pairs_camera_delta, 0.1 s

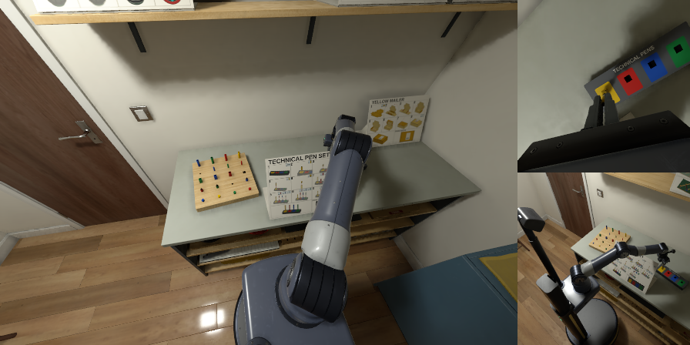R 401 -114 973, 5 47 88, 98 16 -14, 7. Base. Head -9 49. Camera 1598, 0 -65 -76

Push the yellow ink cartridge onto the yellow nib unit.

position x=-1 y=+7 z=+7 rotation rx=-0.3 ry=-0.1 rz=+0.1 grip=-6 | base forward=+0 left=+0 turn_left=+0.0
